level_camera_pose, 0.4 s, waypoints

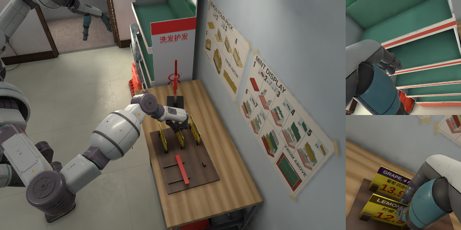R 26 911 729, 13 99 2, 99 -14 8, 0, tips 22 49 151, 25 66 153, 9 54 84. L -396 687 1195, 0 100 0, -77 0 -64, 119, tips 21 14 152, 30 -130 154, 6 -130 154. Base. Camera 1005, 0 74 67, 100 0 0
R506728432513599502599486508000t500500500i500500500m500500500 L401672549500600500423500436119t500500500i500500500m500500500 B500500500

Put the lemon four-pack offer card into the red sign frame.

R506709433513599503599487504000t501510497i502491497m500501495
